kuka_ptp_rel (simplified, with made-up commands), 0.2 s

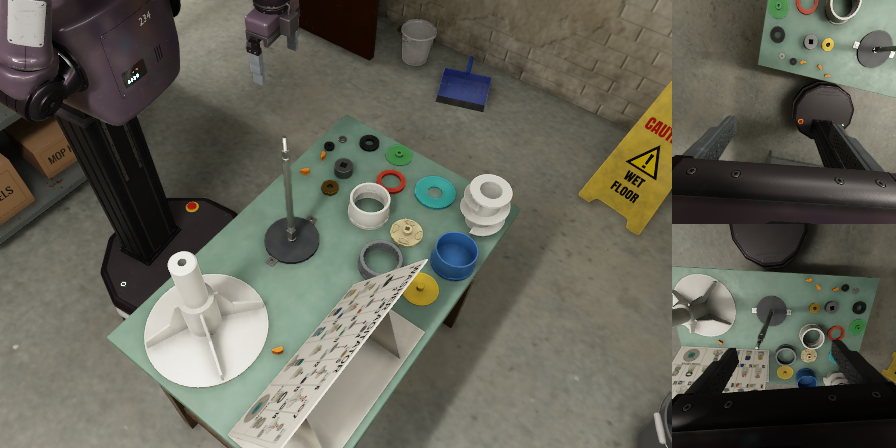R joints 163 -9 -135 83 -27 77 -161, 440 63 1214, 0 0 -100, 0 100 0, 110. L joints 10 147 9 110 -84 59 113, 352 370 1205, 0 0 -100, 0 -100 0, 110. Torso joints 699. Base. Camera 954 -664 1915, -26 52 -82, 88 48 2

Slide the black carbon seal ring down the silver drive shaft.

R: PTP_REL {A1 -0.10, A2 -0.35, A3 0.10, A4 -0.36, A5 -0.04, A6 0.14, A7 0.13}
L: PTP_REL {A1 0.06, A2 -0.13, A3 -0.40, A4 -0.13, A5 0.02, A6 -0.12, A7 -0.36}
SET_base({forward 0.1, left -0.4, turn_left -0.02})
